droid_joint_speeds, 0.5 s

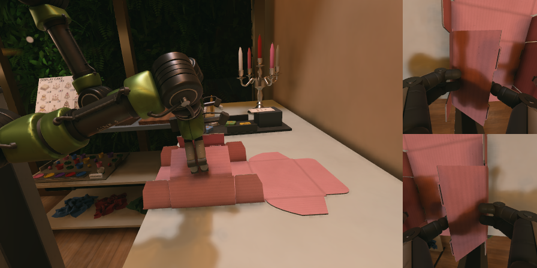R joints -7 11 97 48 -93 103, 548 -64 96, 10 15 -98, 2 -99 -15, 28, tips 0 -24 129, 12 22 130, -12 22 130. L joints -4 10 98 48 -95 102, 546 89 96, 10 -15 -98, -1 -99 15, 28, tips 0 23 130, 12 -22 131, -12 -23 131. Torso joints 704. Base. Camera 579 -550 331, -4 95 -31, 100 2 -8

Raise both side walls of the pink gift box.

[0.25, -0.01, -0.01, 0.13, -0.15, -0.15, 0.78, 0.000, 0.000, 0.000, 0.000, 0.000, 0.000, 0.000, 0.000, 0.000, 0.26, 0.00, -0.03, 0.15, -0.17, -0.17, 0.78, 0.000, 0.000, 0.000, 0.000, 0.000, 0.000, 0.000, 0.002, -0.002, 0.000, 0.000, 0.000, 0.000]
